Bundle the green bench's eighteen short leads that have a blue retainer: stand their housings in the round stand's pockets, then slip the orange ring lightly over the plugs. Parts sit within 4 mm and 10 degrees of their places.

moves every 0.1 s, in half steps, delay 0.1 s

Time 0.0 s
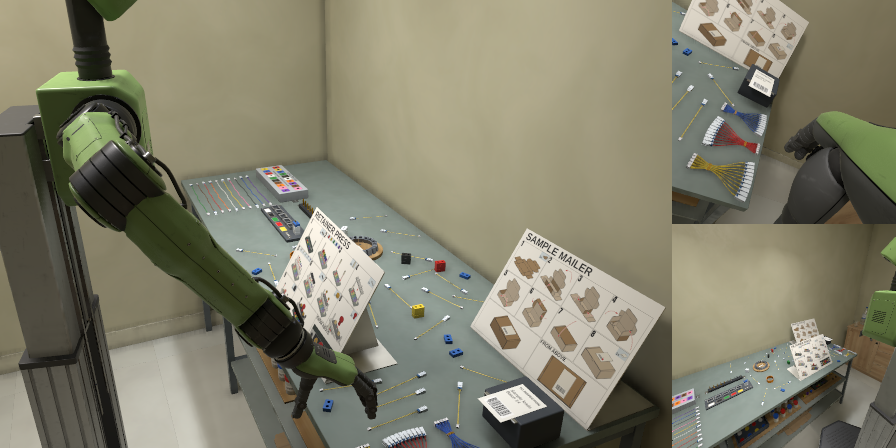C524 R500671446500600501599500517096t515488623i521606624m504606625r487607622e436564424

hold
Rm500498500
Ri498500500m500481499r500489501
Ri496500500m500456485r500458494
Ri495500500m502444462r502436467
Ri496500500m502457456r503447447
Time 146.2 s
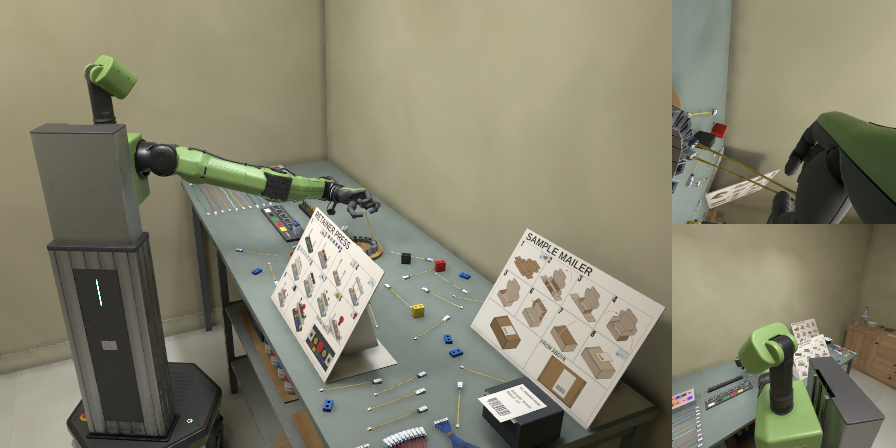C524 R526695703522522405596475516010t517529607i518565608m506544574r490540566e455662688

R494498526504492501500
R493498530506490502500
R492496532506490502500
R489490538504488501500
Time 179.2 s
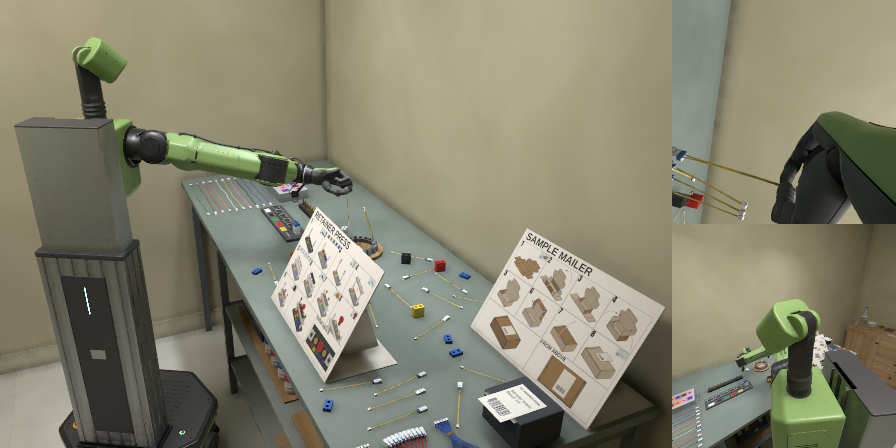C524 R512682720564531430576484562000t517539606i519552607m507543570r490541562e454643670

R519500494500496493500
R534502491501492488500
R544504488499488484500
R544508488499486484500
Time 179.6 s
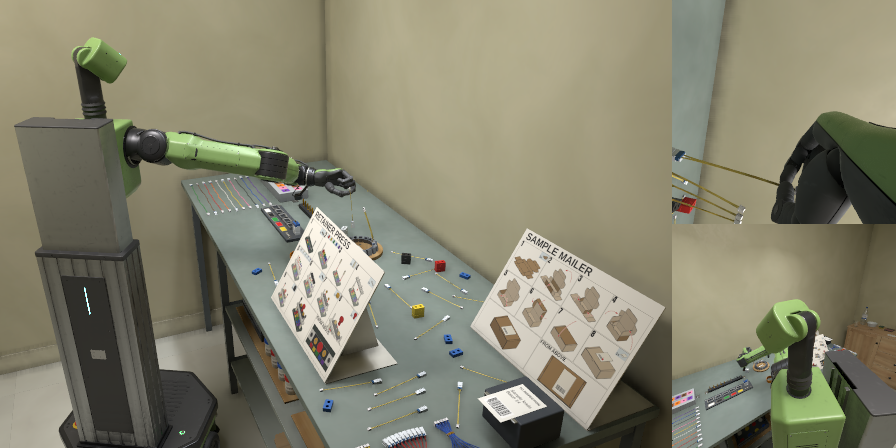C524 R516682718567528432574480564000t517539606i519552607m507543570r490541562e455639670

R540512490498486486500
R530516490496486489500
R520518490495490494500
R508518489495494496500
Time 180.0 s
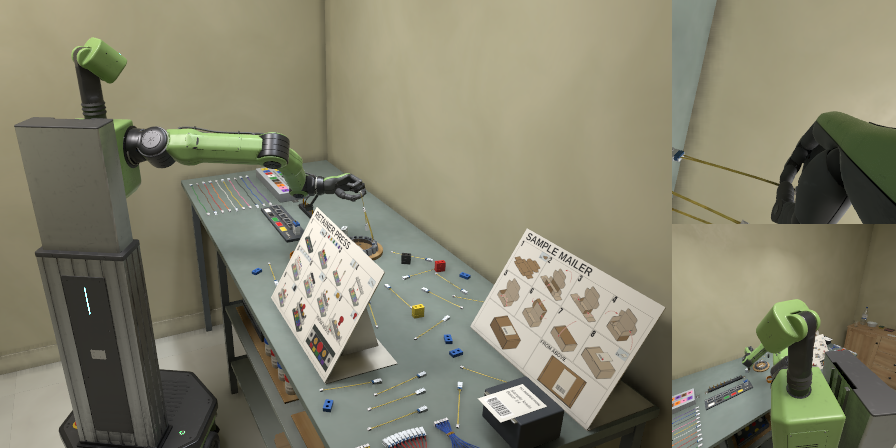C524 R524683716576520438565474571000t517539606i519552607m507543570r490541562e456629676

R501516486497496498500
R498514486497498498500
R497508490
R498504493
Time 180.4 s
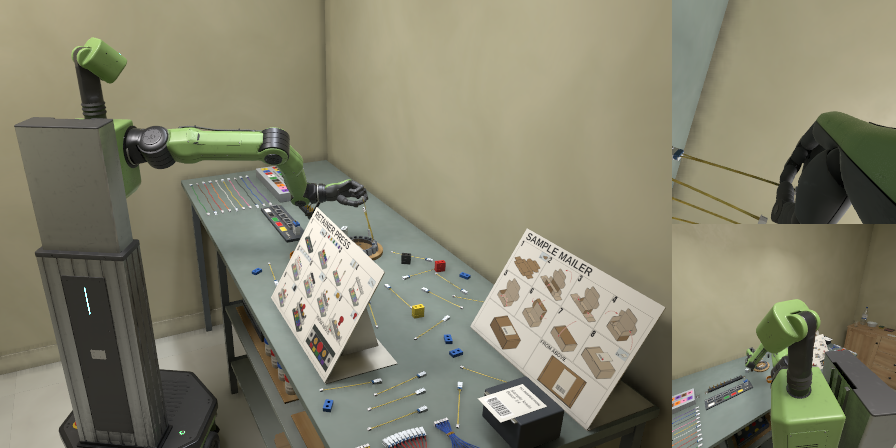C524 R526687713579515441561475575000t517539606i519552607m507543570r490541562e456628679

R498502496
hold
hold
R498502499499500502500
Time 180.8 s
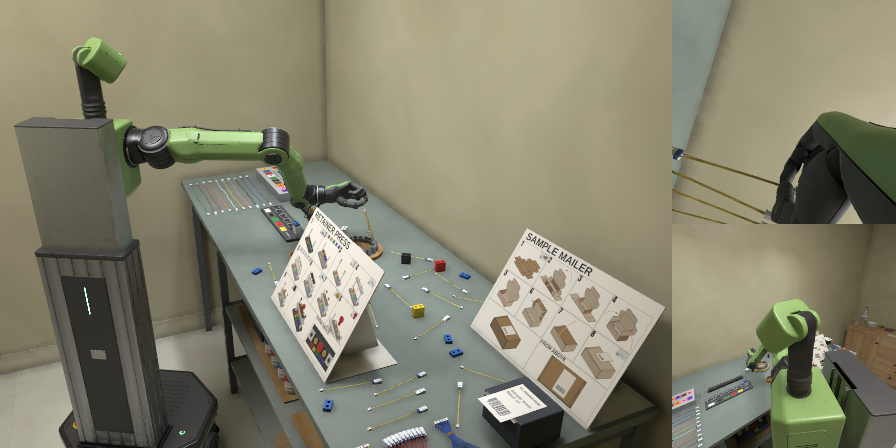C524 R526688712579515441561475575000t517539606i519552607m507543570r490541562e456628679

R501502498
R502502497
R502502497500502503500
R501504498500500503500
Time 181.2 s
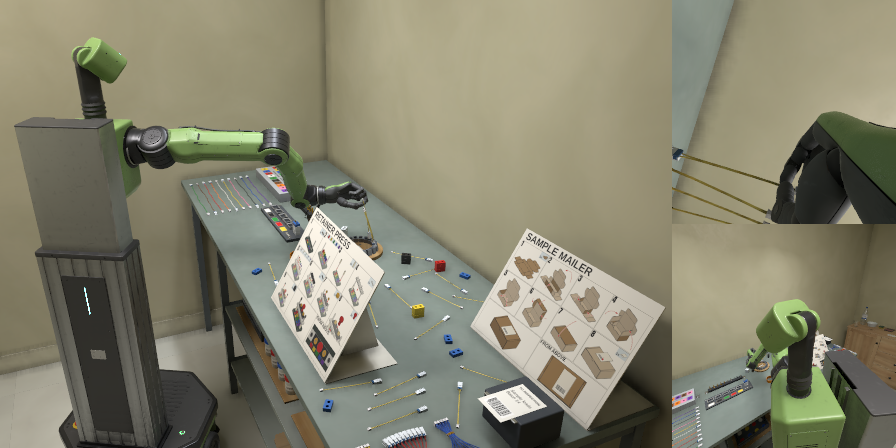C524 R526688712579515441561476575000t517539606i519552607m507543570r490541562e456628679

R503506500502498501500
R503506500503498502500
R501508498
R496510489
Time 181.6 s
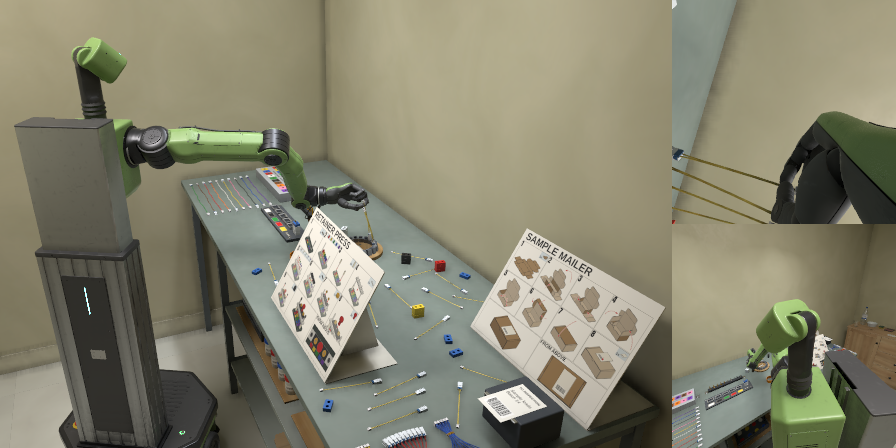C524 R527690712579517441561476575000t517539606i519552607m507543570r490541562e456629678

R490512483500502497500
R490512483
R494510488501500498500
R499508492
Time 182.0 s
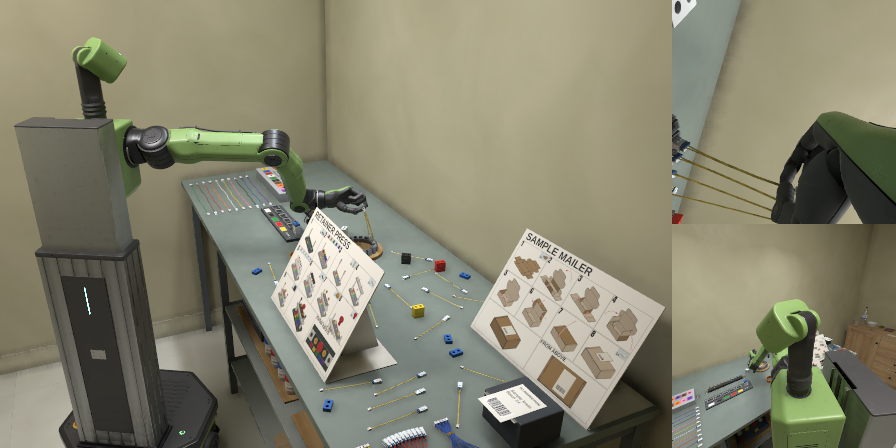C524 R526692709579517441562475575000t517539606i519552607m507543570r490541562e456629678

R499504494
R501502496
R499502494
R501502496
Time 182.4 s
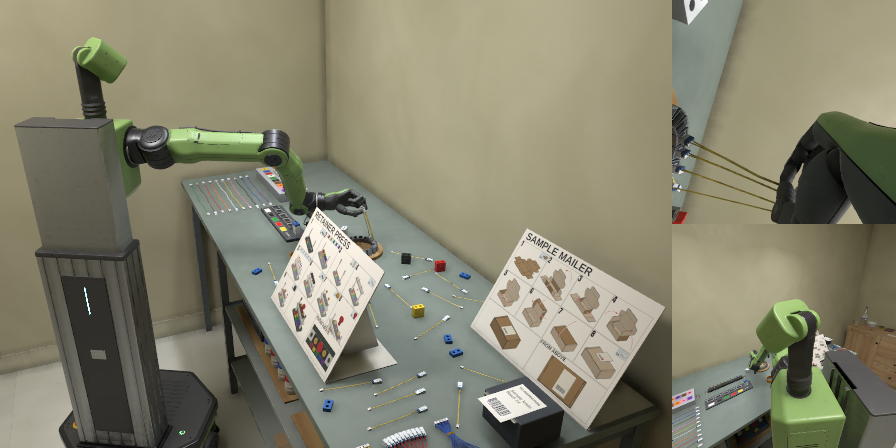C524 R525693708579517441561475575000t517539606i519552607m507543570r490541562e456629678

hold
hold
hold
hold
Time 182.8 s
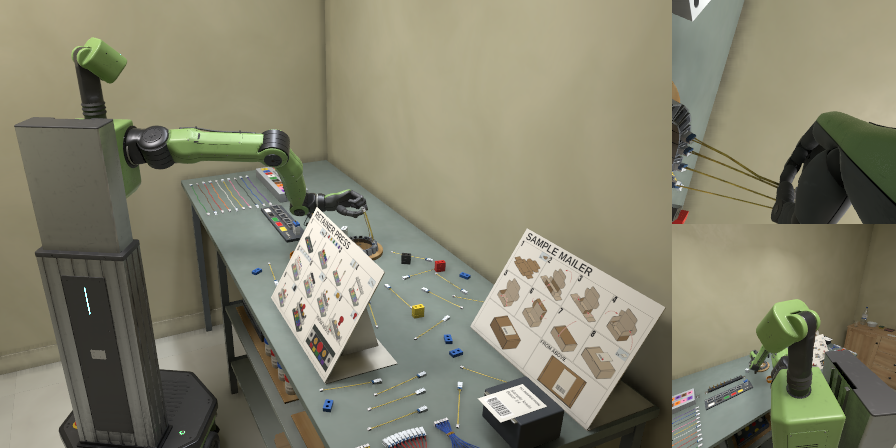C524 R525694707579517441562475575000t517539606i519552607m507543570r490541562e456629678

hold
Rt500498500i500502500
Rt500497500i500503500
Rt500495500i499506500
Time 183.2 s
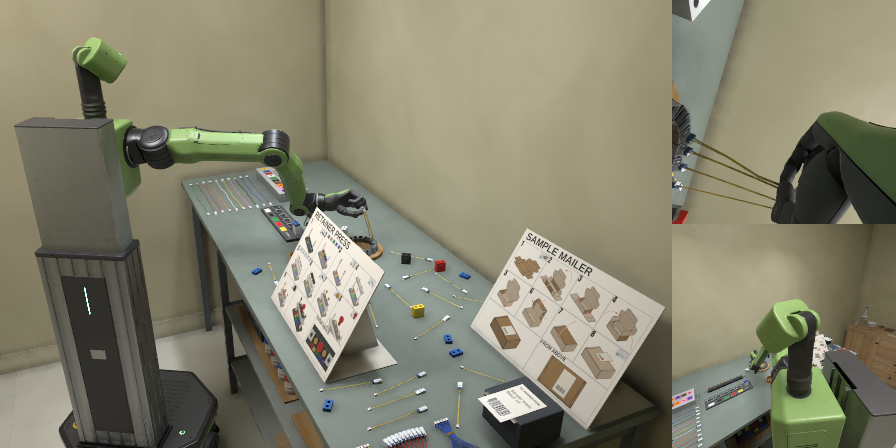C524 R525694707579517441562475575000t517539606i519552607m507543570r490541562e456629678

Rt500490500i498512500m500500502r500499502
Rt500493501r500499503
hold
Rm499500502r500500502
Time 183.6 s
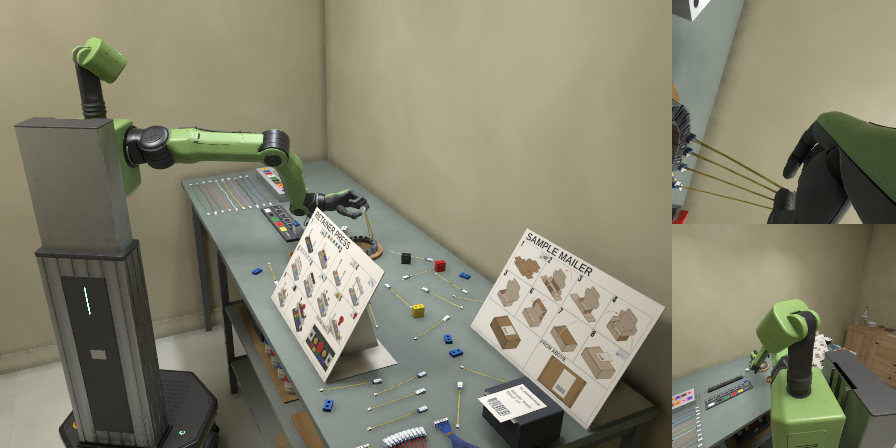C524 R525694707579517441562475575005t517531605i518560607m507543571r490541563e456629678

hold
Rm500500502
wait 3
R494500505
R484500511499498502500
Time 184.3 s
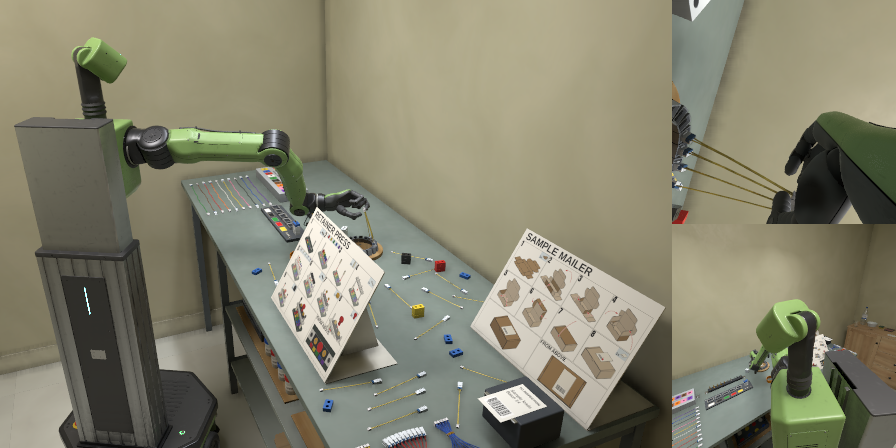C524 R525694707579517441562475575010t517529606i518565607m507543574r490540566e456629678

R477498518
R474498518502496501500
R473494520
R470490523501496498500
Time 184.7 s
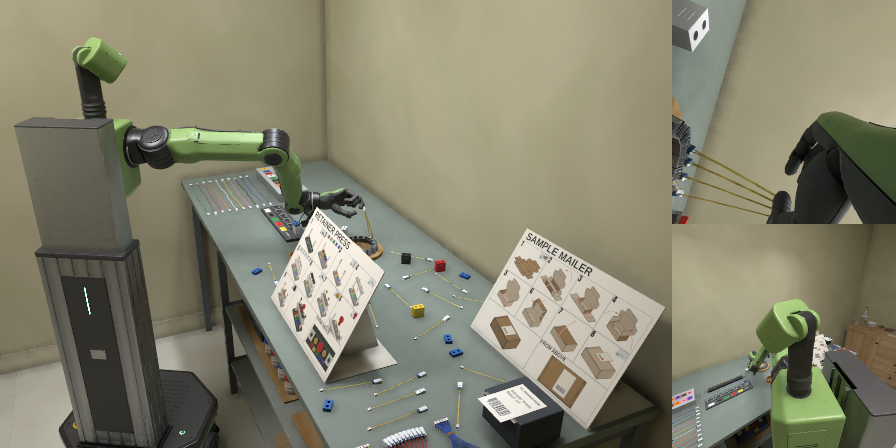C524 R521694711580518443560475576010t517529606i518565607m507543574r490540566e456629679

R462480524501500496500
R454466521502504494500
R444480508510510503500
R434518488520514517500
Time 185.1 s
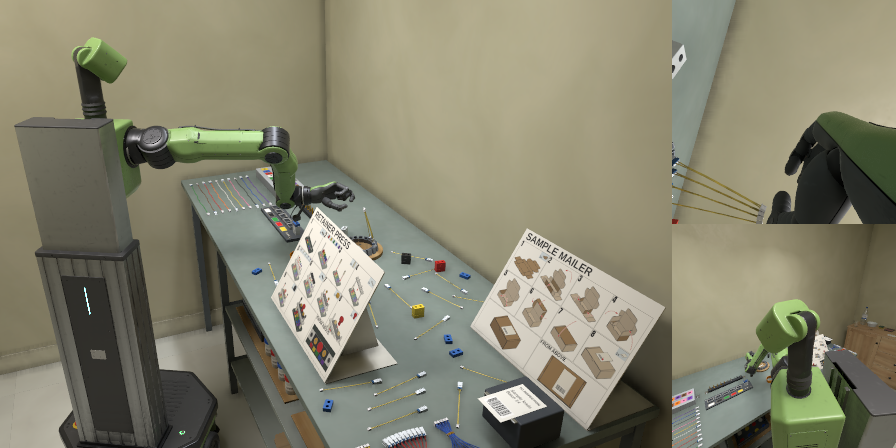C524 R512689715580517442560472575010t517529606i518565607m507543574r490540566e456628680

R425548484527514530500
R415562496531510536500
R408558513534506535500
R404550528532504534500
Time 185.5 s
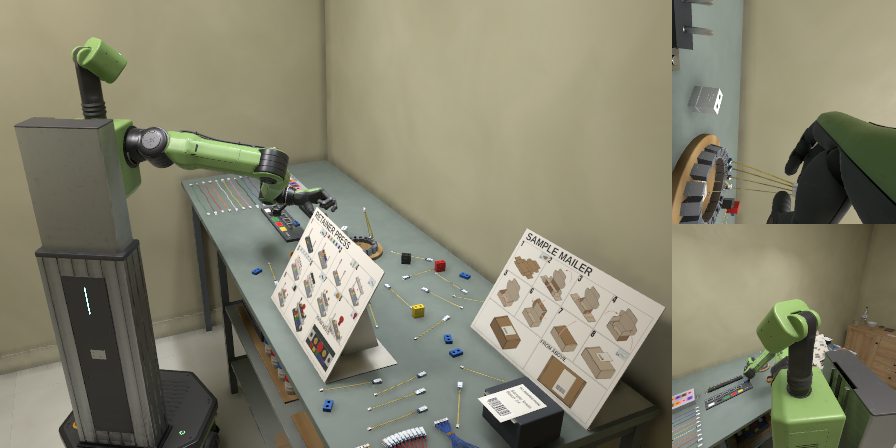C524 R495700714567546442573473563010t517529606i518565607m507543574r490540566e455639667

R403540542532502534500
R403530550533498532500
R404520555533496530500
R404510561533496530500
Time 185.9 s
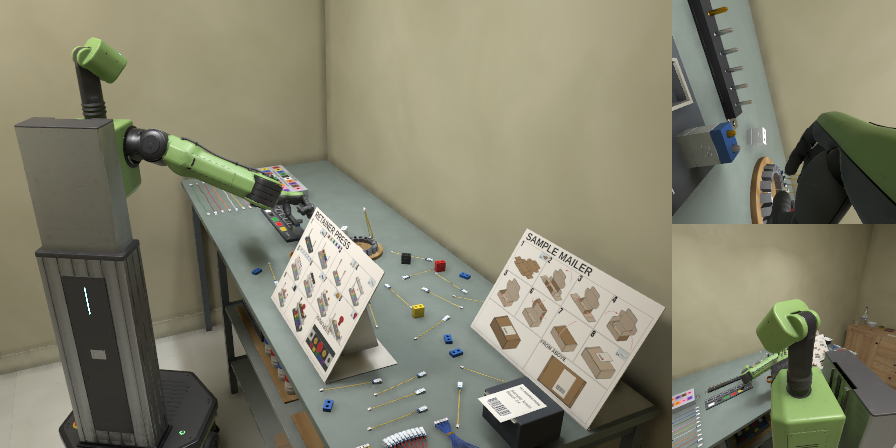C524 R473709724553573456579477557010t517529606i518565607m507543574r490540566e449657661

R406500565531494528500
R410490563531492526500
R421484556529492522500
R436484545522494517500
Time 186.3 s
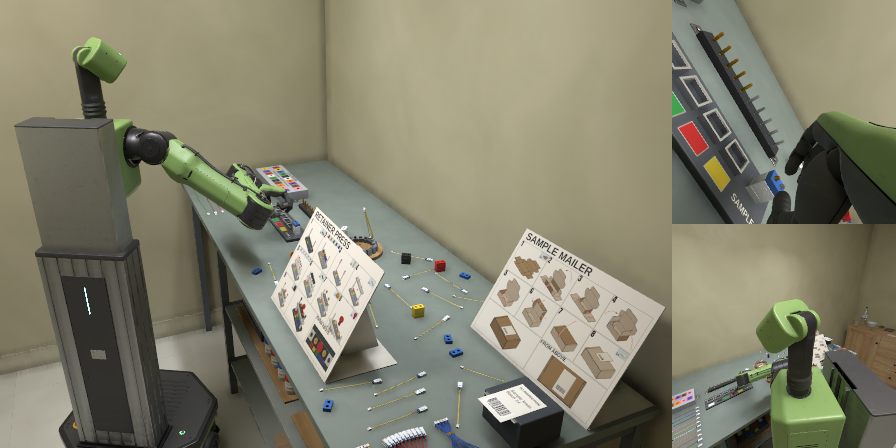C524 R453708738538590478581480556010t517529606i518565607m507543574r490540566e441674664

R457488530514496511500
R481494516506498505500
hold
R500502500500500500500
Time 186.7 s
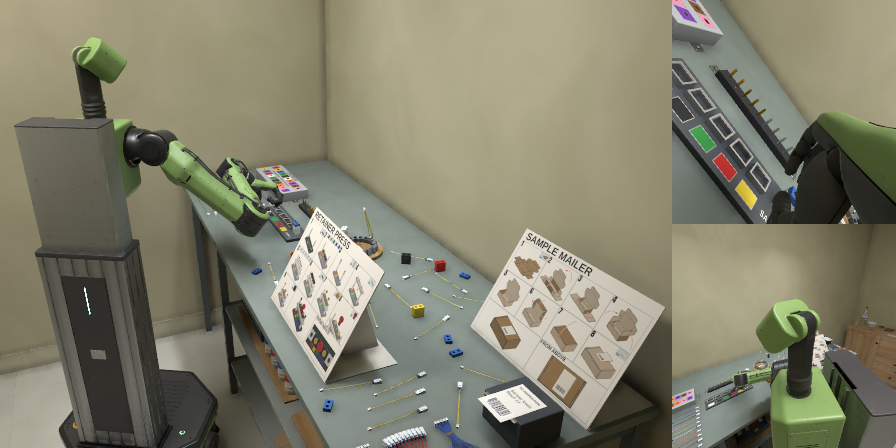C524 R446706744532594487581480556010t517529606i518565607m507543574r490540566e436681668

hold
hold
hold
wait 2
B496500496
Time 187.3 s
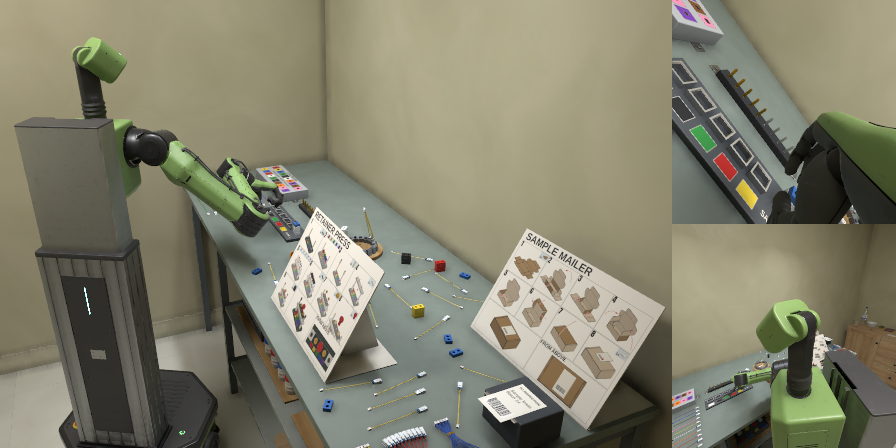C524 R446707744532594487581481556010t517529606i518565607m507543574r490540566e436682668

B485500483
B470501465
R500498490 B456502448
B447503439
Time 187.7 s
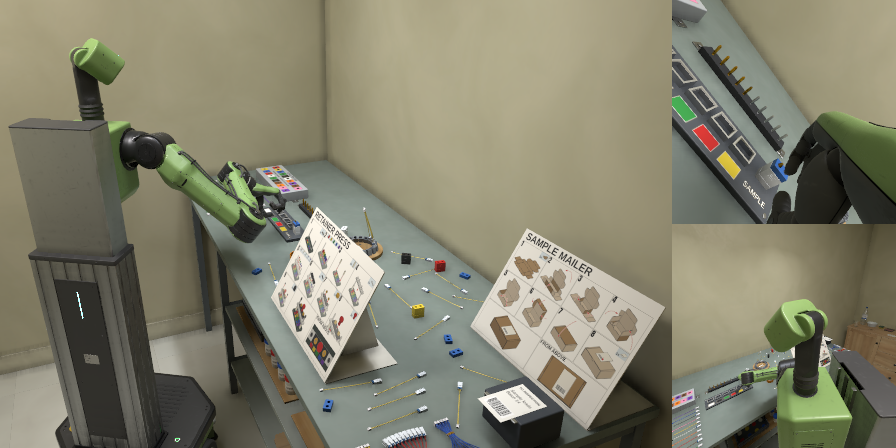C524 R448707733531594485583481552010t517529606i518565607m507543574r490540566e435682657

B444503436
R498498499 B447503439
B455502448
B467501462
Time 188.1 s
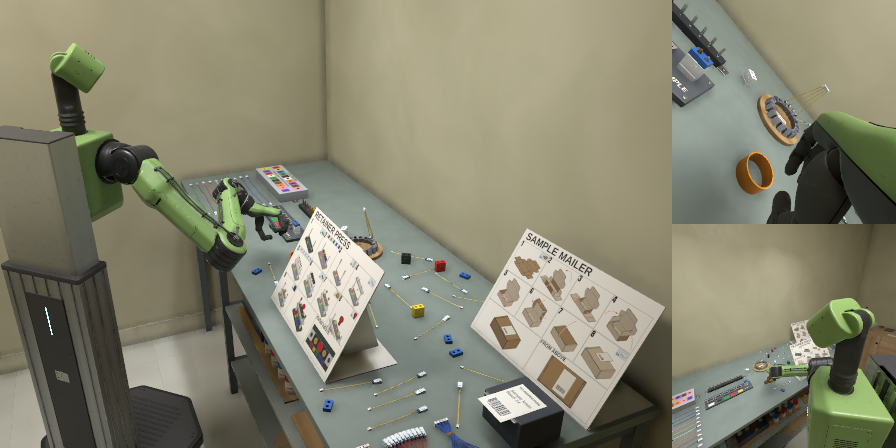C524 R454707680528594479592480534010t517529606i518565607m507543574r490540566e427681614

R500500506 B482501481
hold
hold
hold
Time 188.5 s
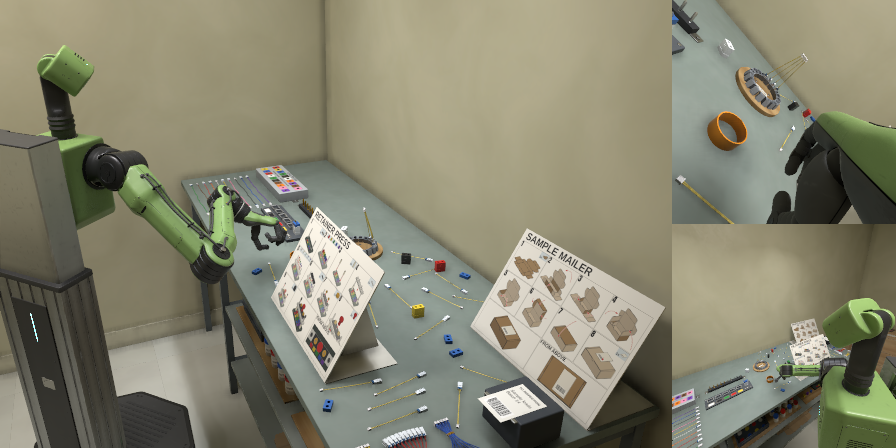C524 R453707667526594478594480529010t517529606i518565607m507543574r490540566e421681597

hold
R499498497
hold
hold
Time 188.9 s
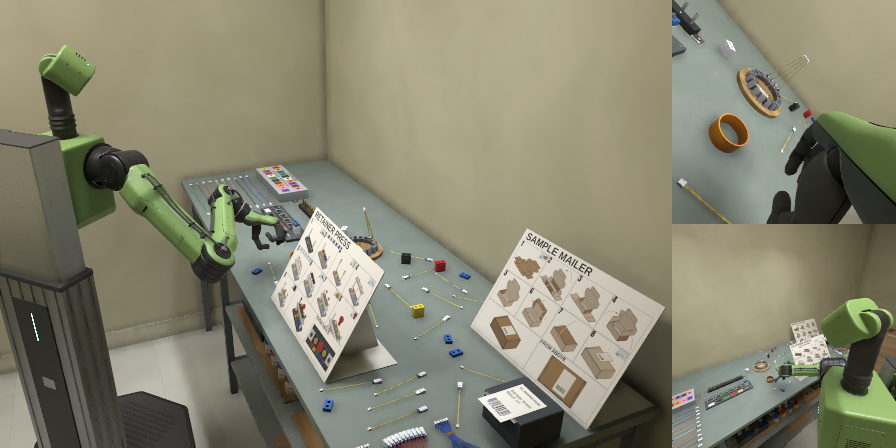C524 R453707668526594478594480529010t517529606i518565607m507543574r490540566e421681598

hold
hold
hold
hold
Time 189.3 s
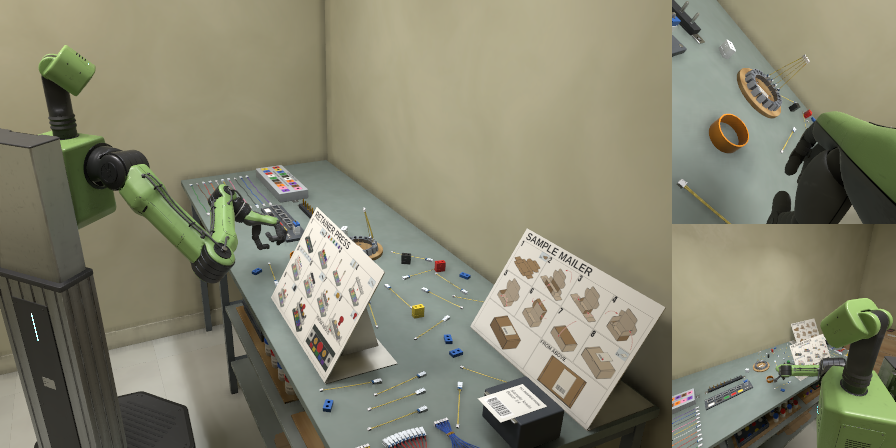C524 R453707668526594478594481529010t517529606i518565607m507543574r490540566e421681598

hold
R497512509509506503500
R493524519518514509500
R488536528527522514500
R485544535533528516500
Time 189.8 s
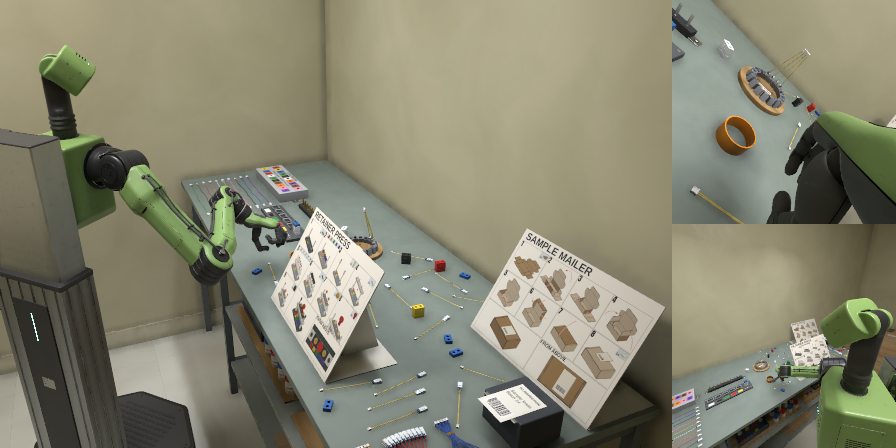C524 R452710671521597485596482521010t517529606i518565607m507543574r490540566e419684599

R483552536532528518500
R484556533528524516500
R491556520519514513500
R495552507507506509500
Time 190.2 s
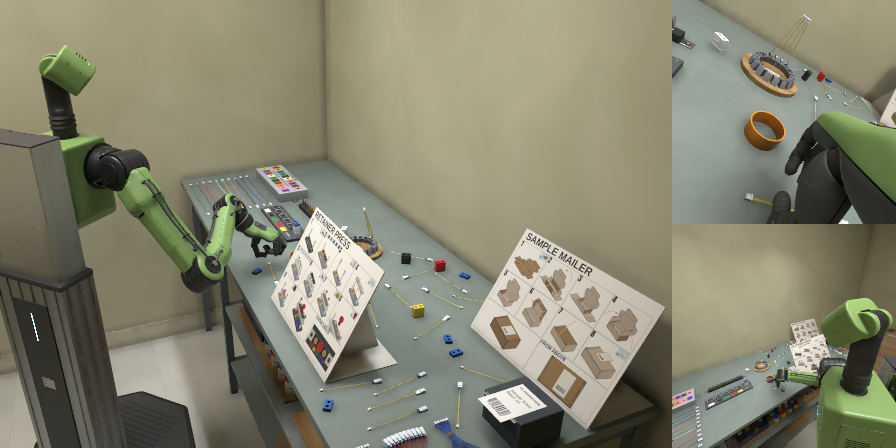C524 R448721678507600504600493500010t517529606i518565607m507543574r490540566e412693604

R497540501502502507500
R500526500
R500518500499500502500
R500514500
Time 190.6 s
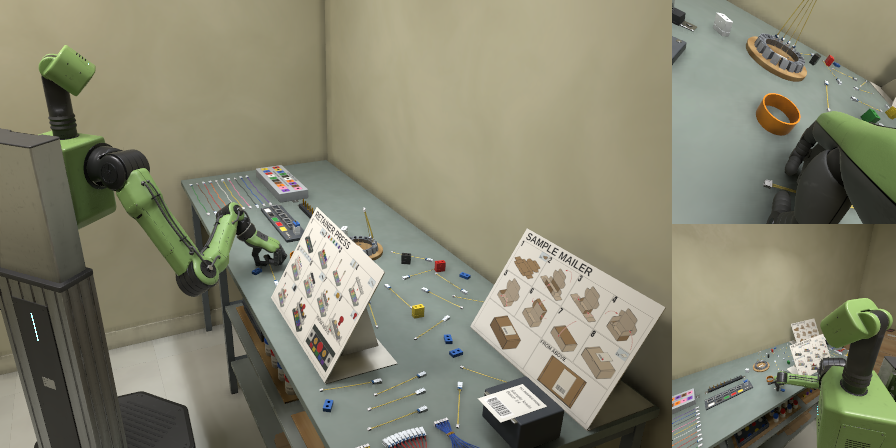C524 R448729679503600505600497498010t517529606i518565607m507543574r490540566e408695604

hold
R502506501500500500500
Rt501498501
R503504499i500500501
Rt501503502i500497501
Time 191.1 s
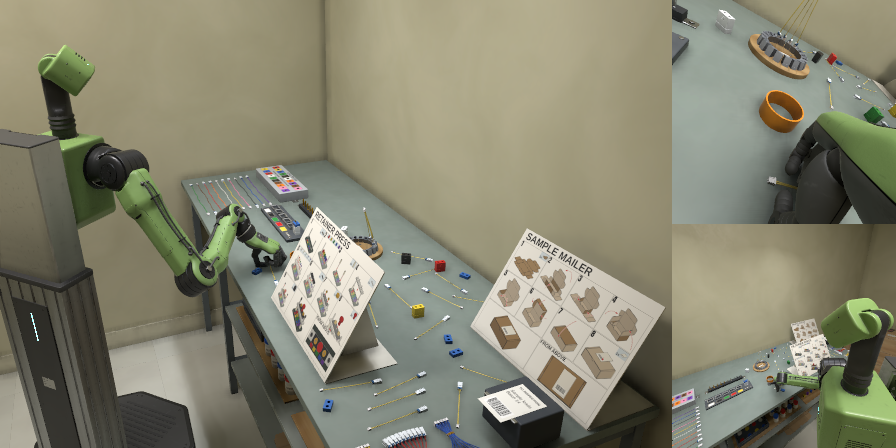C524 R448730679503600505600498498009t516530605i518565607m507543574r490540566e407696605

R503502499i500496501
R504500499t501503501
Rt501503500i500495500
Ri501495500
Ri501495500
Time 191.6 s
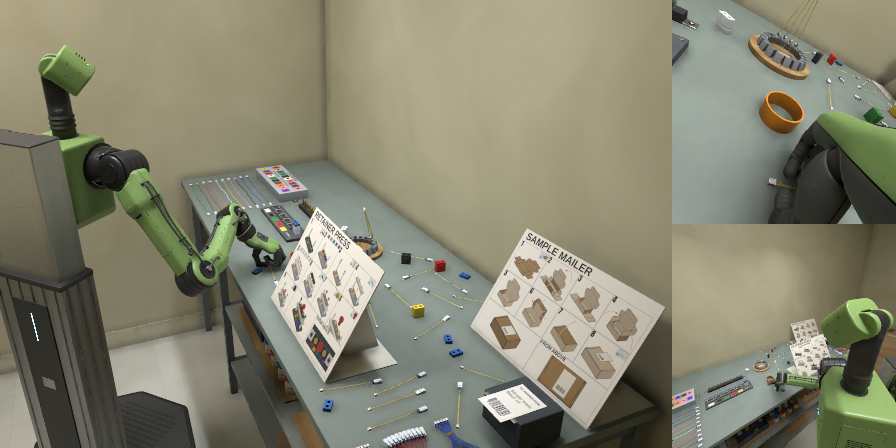C524 R448730679503600505600497498004t517533606i518561608m507543574r490540566e408696605

Rt500502501i500495501
R501500498t500503501i500495501
Ri500495500
Rt500503500
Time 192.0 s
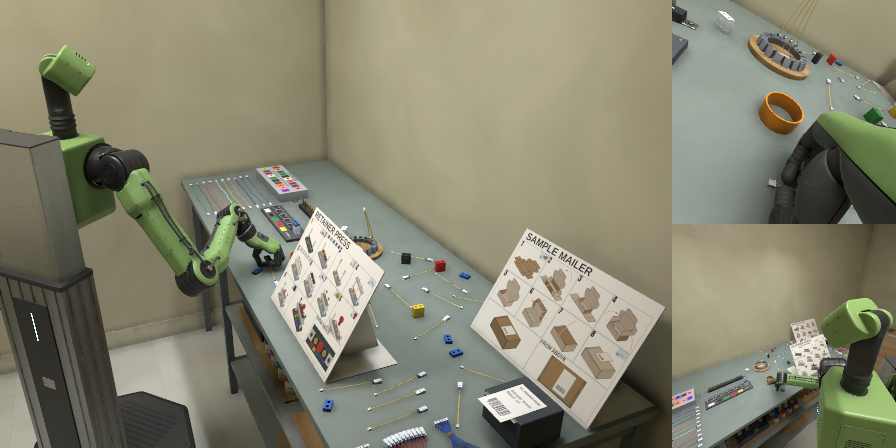C524 R448730679503600505600497498000t517535606i519555608m507543574r490540566e408696605

Rt500503500
Rt500503500i500499500
Rt500504500
Rt500500499i500499499
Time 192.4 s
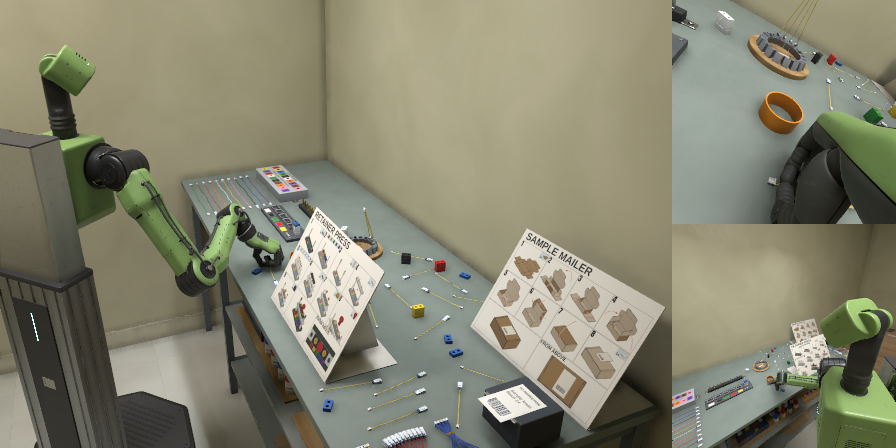C524 R448730679503600505600497498000t517538606i519552608m507543574r490540566e408696605

Ri500498499m500500498r500500498
hold
Rt500501500m500500497r500500497
hold
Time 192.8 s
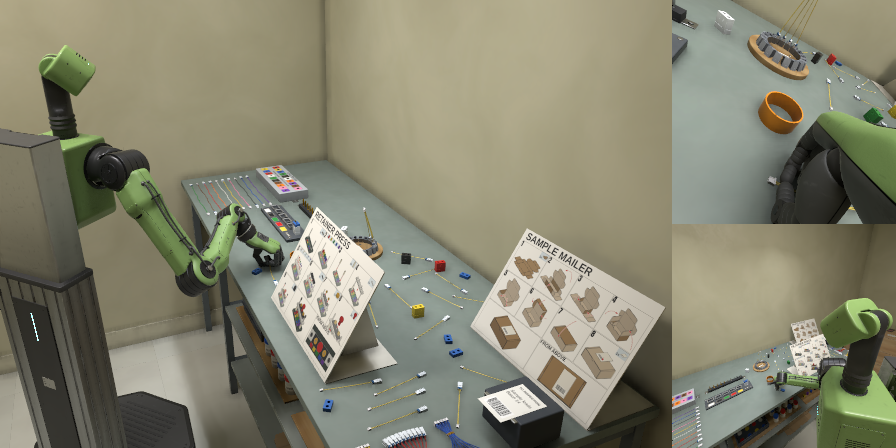C524 R448730679503600505600497498000t517538606i519551607m507543572r490540564e408696605

R500494500
R500486500501500498500
R500480500m500500499
R500478500499500497500
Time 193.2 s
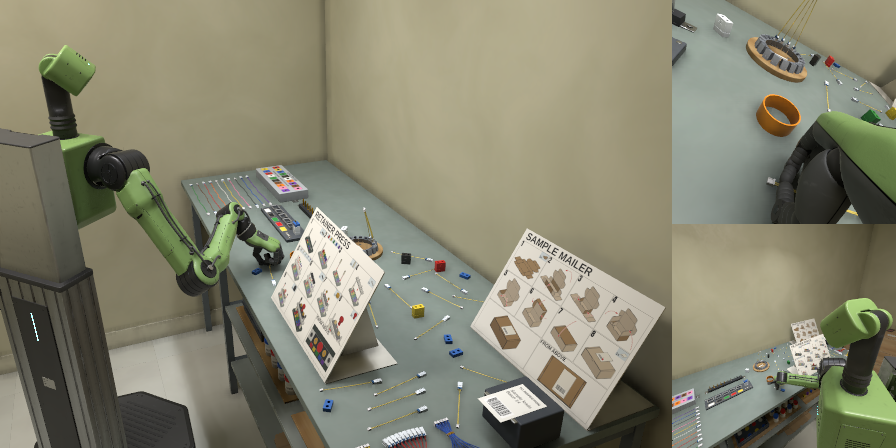C524 R448728679504600505600496498000t517539606i519551608m507543571r490540563e408695605

R500470500499498496500
R500460500500500494500
R498446499501500492500
R497432501499500491500
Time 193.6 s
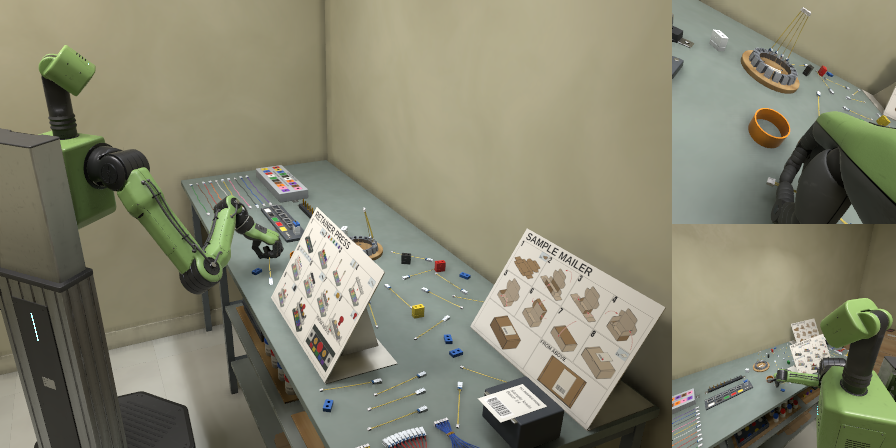C524 R448721679508600505600493498000t517539606i519551608m507543570r490540563e411694605

R499422504495494490500
R498424506491488490500
R499456508481476493500
R500490513473464499500
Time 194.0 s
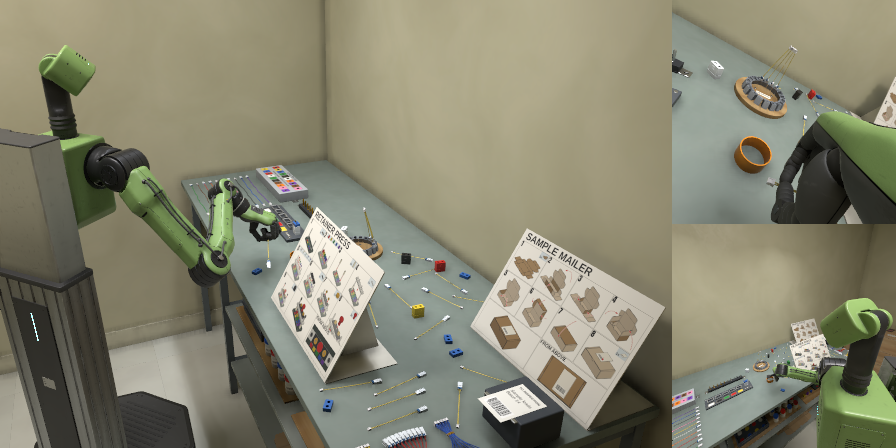C524 R448705680515599501599485505000t517539606i519551608m507543570r490540563e416691609

R501508515468460499500
R501512515470462500500
R500510513477468500500
R499506510483476500500
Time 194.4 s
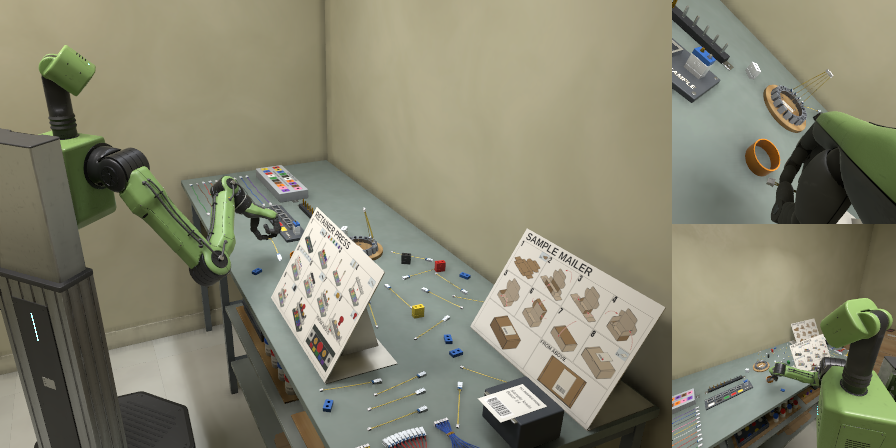C524 R448707682517597484593490535000t517539606i519551608m507543570r490540563e415693613

R500504506490486499500
hold
hold
R498500499500500500500
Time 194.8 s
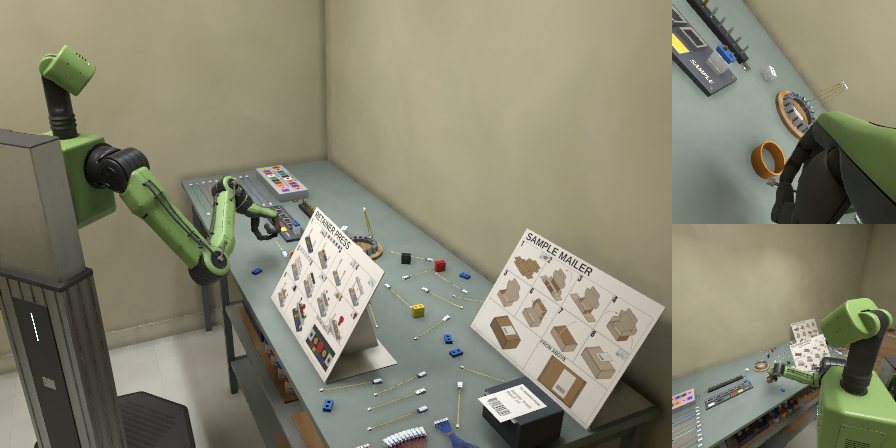C524 R449707683519596480590492544000t517539606i519551608m507543570r490540563e414694614

B501500501
B506500508
B516500520
B528501532
